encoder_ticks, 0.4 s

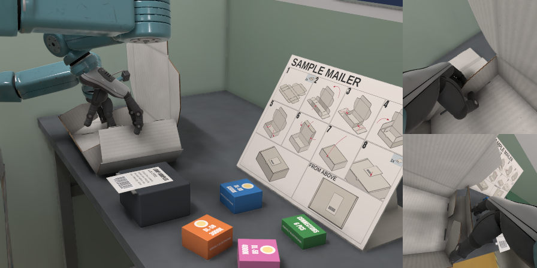R joints 92 13 -107 116 60 -105 149, 399 -71 123, -5 5 -100, 71 -70 -7, 96, tips 15 -13 123, 21 106 124, 4 107 125. L joints 31 9 -31 88 -11 -97 107, 531 189 7, 21 -23 -95, -25 -95 18, 0, tips 18 -35 105, 20 -50 103, 6 -45 63. Torso joints 289. Base. Camera -133 -1095 533, 57 74 -36, 79 -61 0
3093,2200,831,3363,2728,854,3746,96,15,-13,123,21,106,124,4,107,125,2398,2152,1693,3048,1928,945,3270,0,18,-35,105,20,-50,103,6,-45,63,289,0,0,2048

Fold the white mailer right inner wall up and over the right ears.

3108,2159,822,3338,2702,900,3637,96,15,-13,123,22,105,124,4,106,125,2398,2148,1688,3017,1932,964,3269,0,19,-50,97,22,-39,99,6,-45,63,289,0,0,2048
